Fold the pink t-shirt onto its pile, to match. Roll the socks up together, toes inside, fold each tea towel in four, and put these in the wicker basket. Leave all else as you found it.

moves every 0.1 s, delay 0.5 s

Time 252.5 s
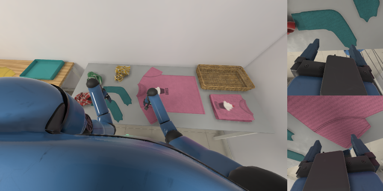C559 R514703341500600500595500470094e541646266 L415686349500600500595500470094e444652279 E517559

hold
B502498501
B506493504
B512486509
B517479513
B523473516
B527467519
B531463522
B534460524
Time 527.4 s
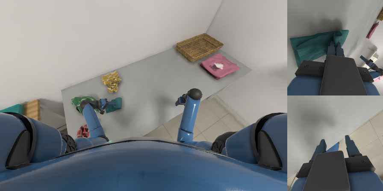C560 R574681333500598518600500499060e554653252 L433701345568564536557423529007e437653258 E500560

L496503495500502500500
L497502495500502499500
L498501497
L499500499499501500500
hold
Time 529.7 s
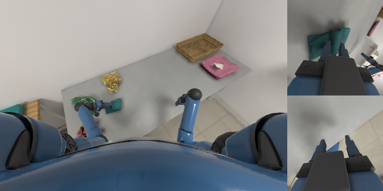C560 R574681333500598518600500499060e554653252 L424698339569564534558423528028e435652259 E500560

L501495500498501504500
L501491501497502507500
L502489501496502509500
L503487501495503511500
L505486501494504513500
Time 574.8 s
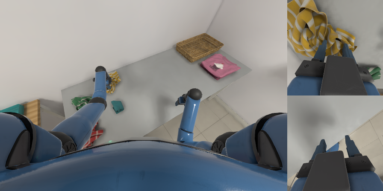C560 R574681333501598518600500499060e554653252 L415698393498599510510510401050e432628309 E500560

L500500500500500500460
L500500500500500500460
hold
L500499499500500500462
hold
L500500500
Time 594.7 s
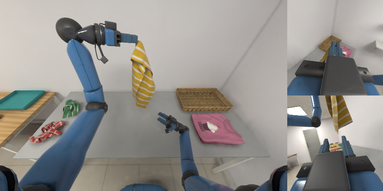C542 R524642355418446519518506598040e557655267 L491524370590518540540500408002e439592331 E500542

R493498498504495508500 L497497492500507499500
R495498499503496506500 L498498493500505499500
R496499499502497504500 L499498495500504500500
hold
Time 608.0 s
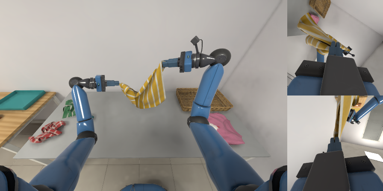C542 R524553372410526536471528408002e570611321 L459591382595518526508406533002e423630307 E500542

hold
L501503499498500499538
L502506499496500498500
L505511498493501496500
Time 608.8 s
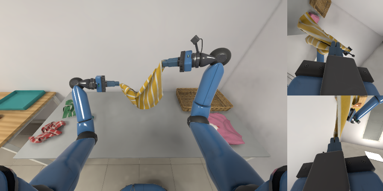C542 R524553372410526536471528408002e570611321 L459592381595517525507407536002e424631306 E500542

L509523496485502493500
L509523495485502493500
L509523495484501492500
L510523495484501492500
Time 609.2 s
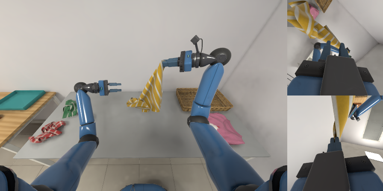C542 R524553372410526536471528408002e570611321 L463600380597512521499415553040e426635303 E500542

L509523496485502492500
L508522496485502493500
L509523496485501493500
L509522496485501492500
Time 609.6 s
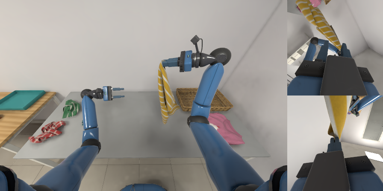C542 R524553372410526536471528408002e570611321 L467610378599505516492430571040e429639298 E500542

L509522496485502492500
L509523496485502493500
L509523496485501493500
L509523496485501492500
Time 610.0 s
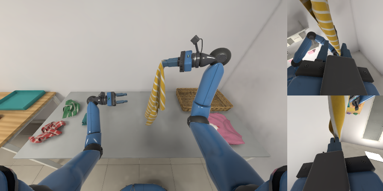C542 R524553372410526536471528408002e570611321 L471621376599497514487450586040e432643293 E500542

L508522496485502492500
L507519497486501494500
L506516498489501495500
L505513498492501496500
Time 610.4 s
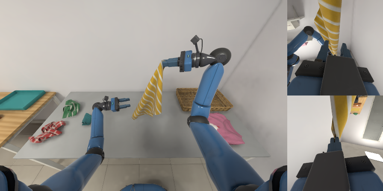C542 R524553372410526536471528408002e570611321 L475632374598487513484476596040e434646289 E500542

L503508499495500497500
L501503499497500499500
hold
hold
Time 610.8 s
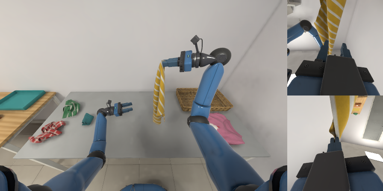C542 R524553372410526536471528408002e570611321 L478640373597481514485495599040e436648287 E500542

L500500500
hold
hold
hold
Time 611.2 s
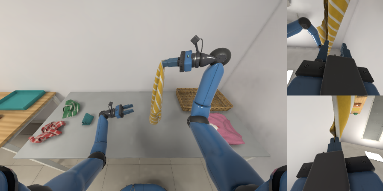C542 R524553372410526536471528408002e570611321 L479642373597480515485500599040e436648286 E500542

hold
hold
hold
hold
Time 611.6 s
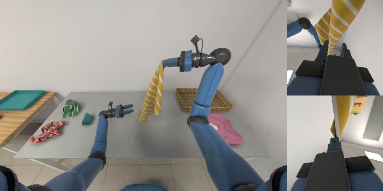C542 R524553372410526536471528408002e570611321 L479642373597480515485500599040e437648286 E500542

hold
hold
hold
hold
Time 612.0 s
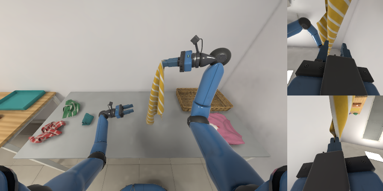C542 R524553372410526536471528408002e570611321 L479642373597480515485500599040e437648286 E500542

hold
hold
hold
hold
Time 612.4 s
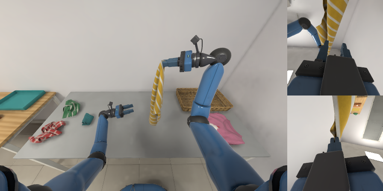C542 R524553372410526536471528408002e570611321 L479642373597480515485500599040e436648286 E500542

hold
hold
hold
hold
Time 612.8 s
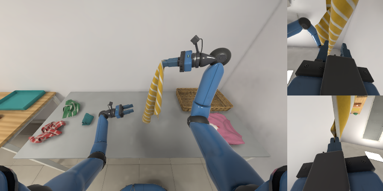C542 R524553372410526536471528408002e570611321 L479642373597480515485500599040e437648286 E500542

hold
hold
hold
hold
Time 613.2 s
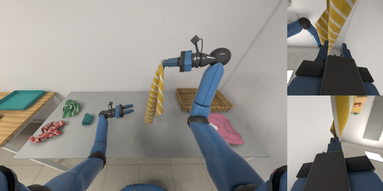C542 R524553372410526536471528408002e570611321 L479642373597480515485500599040e436648286 E500542

hold
hold
hold
hold
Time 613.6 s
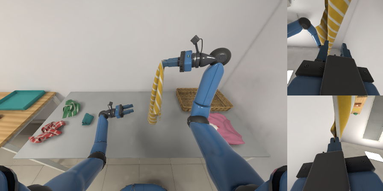C542 R524553372410526536471528408002e570611321 L479642373597480515485500599040e437648286 E500542

hold
hold
hold
hold
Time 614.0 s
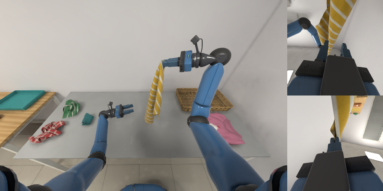C542 R524553372410526536471528408002e570611321 L479642373597480515485500599040e437648286 E500542

hold
hold
hold
hold
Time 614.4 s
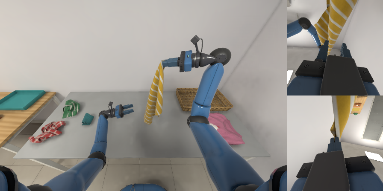C542 R524553372410526536471528408002e570611321 L479642373597480515485500599040e437648286 E500542

hold
hold
hold
hold
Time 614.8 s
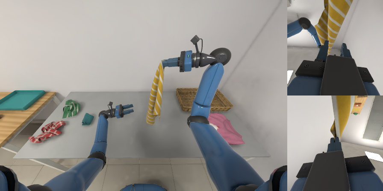C542 R524553372410526536471528408002e570611321 L479642373597480515485500599040e437648286 E500542

hold
hold
hold
hold
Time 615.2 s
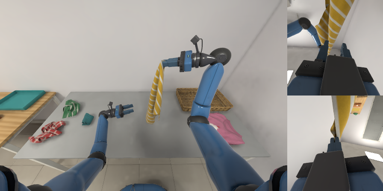C542 R524553372410526536471528408002e570611321 L479642373597480515485500599040e437648286 E500542

hold
hold
hold
hold
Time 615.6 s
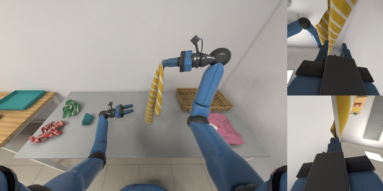C542 R524553372410526536471528408002e570611321 L479642373597480515485500599040e437648286 E500542

hold
hold
hold
hold
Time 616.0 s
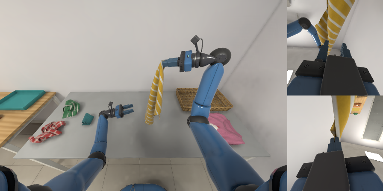C542 R524553372410526536471528408002e570611321 L479642373597480515485500599040e437648286 E500542

hold
hold
hold
hold
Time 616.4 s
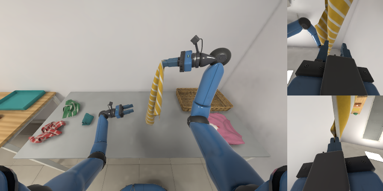C542 R524553372410526536471528408002e570611321 L479642373597480515485500599040e437648286 E500542

hold
hold
hold
hold
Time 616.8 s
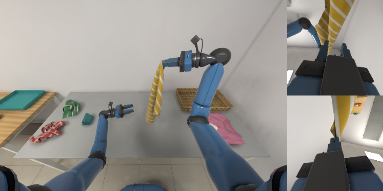C542 R524553372410526536471528408002e570611321 L479642373597480515485500599040e437648286 E500542

hold
hold
R499499498499498500500 L500498498
R498498495498496501500 L499497496500501499500
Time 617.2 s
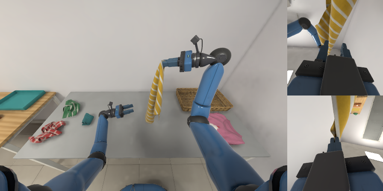C542 R524553372410526536471528408002e570611321 L479642373597480515485500599040e437648286 E500542

R497496492498494502500 L497496494500502499500
R496495490497492502500 L496494491500502499500
R495494488497490503500 L496492489501502499500
R494493486496488503500 L495492488500503498500
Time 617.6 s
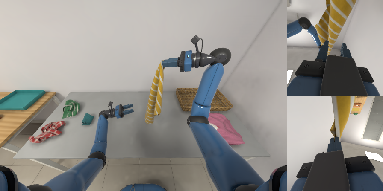C542 R524553372409526534473527407002e570611321 L479641373597480514485500599040e437648286 E500542

R494493485496488503500 L494491488500503498500
R494493485496488503500 L494491487500503498500
R495493485496487503500 L495491487500504498500
R495492485496487503500 L495491487500504498500
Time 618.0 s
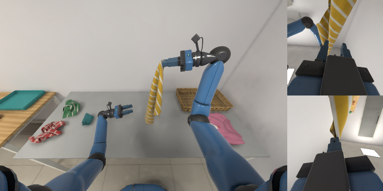C542 R522551368406524523483523404002e570610322 L477639369597478512488500599040e436649284 E500542

R495492485495487504500 L495491487501503499500
R495493485495487504500 L494491488501503499500
R495493486496488503500 L494491488500503498500
R495493486496488503500 L494492487500503498500
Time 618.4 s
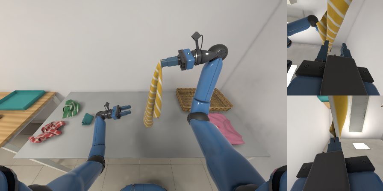C542 R519548361402520501503516401002e569607324 L475635363597475506494501600040e436650282 E500542

R495492485496487503500 L495492487500503498500
R495492485496487503500 L495491487500504498500
R496492485496488503500 L495491488500504498500
R496493485496488503500 L494491488500503498500
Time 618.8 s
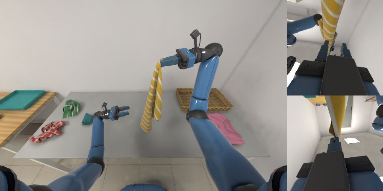C542 R517545355403515483518510402002e567605325 L472631359596473503497500600040e435651280 E500542

R496493485496487503500 L494491487500503498500
R496492486496487503500 L494491487500503499500
R496492486495488503500 L495491487500503498500
R496492485495488504500 L495491487500503498500
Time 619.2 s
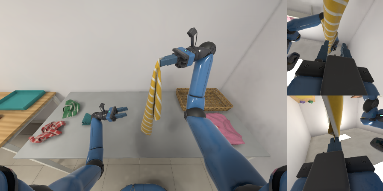C542 R515542349407509465536506407002e564603326 L470628353596471498503500600040e435652278 E500542

R497493486496487504500 L494491488501504498500
R497493487496487503500 L494491488
R497493488496489503500 L495493489500503499500
R498494489497491502500 L496494491500503499500
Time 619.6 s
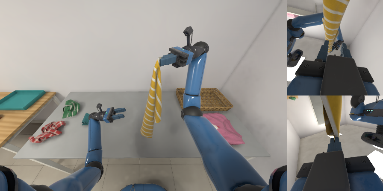C542 R513538342416501445555501416002e560602327 L467624347595468493507501600040e435653275 E500542

R499496492498493502500 L497495493500502499500
R499497495499495501500 L499496495500501499500
L500498497
R500499499
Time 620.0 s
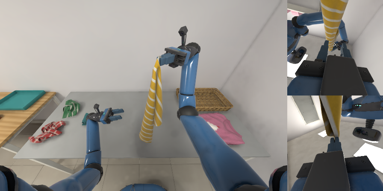C542 R512535336427493432568500427002e554602327 L465620342594467489512500599040e435653274 E500542

hold
hold
hold
hold
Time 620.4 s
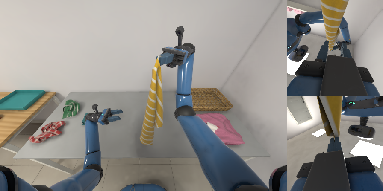C542 R512534335432492427573500431002e552602328 L464619340593466488513500599040e435653273 E500542

hold
hold
hold
hold
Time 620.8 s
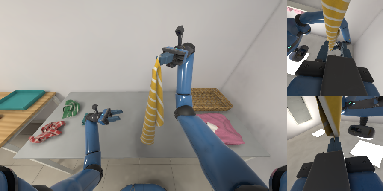C542 R512534335431492428573500431002e552602328 L464619340593466488513500599040e435653273 E500542

hold
hold
hold
hold
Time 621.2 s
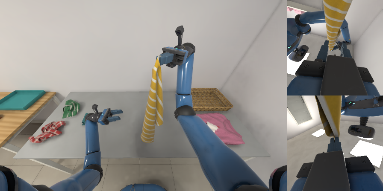C542 R512534335431492428573500431002e552602328 L464619340593466488513500599040e435653273 E500542

hold
hold
hold
hold
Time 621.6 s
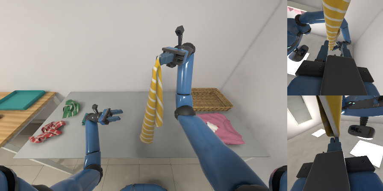C542 R512534335431492428573500431002e552602328 L464619340593466488513500599040e435653273 E500542

hold
hold
hold
hold
hold
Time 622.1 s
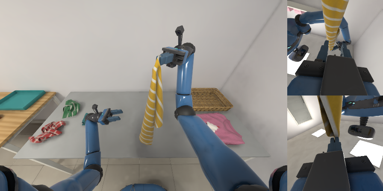C542 R512534335431492428573500431002e552602328 L464619340593466488513500599040e435653273 E500542

hold
hold
hold
hold
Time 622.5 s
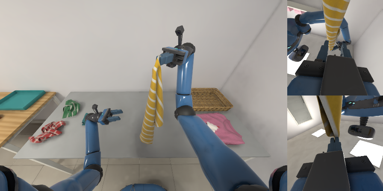C542 R512534335431492428573500431002e552602328 L464619340593466488513500599040e435653273 E500542

hold
hold
hold
hold
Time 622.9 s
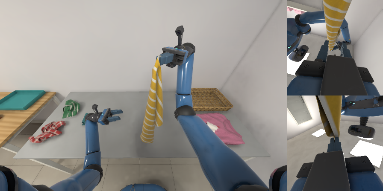C542 R512534335431492428573500431002e552602328 L464619340593466488513500599040e435653273 E500542

hold
hold
hold
hold
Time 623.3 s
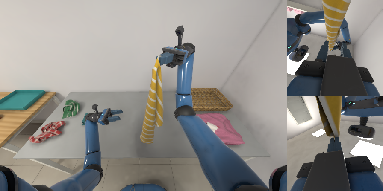C542 R512534335431492428573500431002e552602328 L464619340593466488513500599040e435653273 E500542

hold
hold
hold
hold
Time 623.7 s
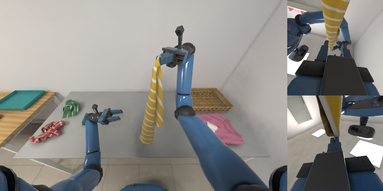C542 R512534335431492428573500431002e552602328 L464619340593466488513500599040e435653273 E500542

hold
hold
hold
hold
hold
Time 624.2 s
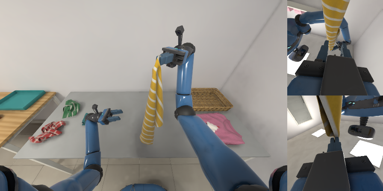C542 R512534335431492428573500431002e552602328 L464619340593466488513500599040e435653273 E500542

hold
hold
L502499502500501499490
L506499505500502499500
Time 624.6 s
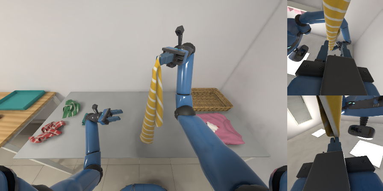C542 R512534335431492428573500431002e552602328 L464619340593466488513500599040e435653273 E500542

L511498508500504499500
L514497511499505498500
L518496514499506497500
L521497515499507496500
L524497513499507496500
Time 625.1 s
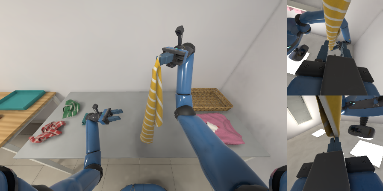C542 R512534335431492428573500431002e552602328 L465619341593465486515499599040e435653274 E500542

L525497512499507497500
L525497510499507497500
L526498508499507497500
L527498506499507497500
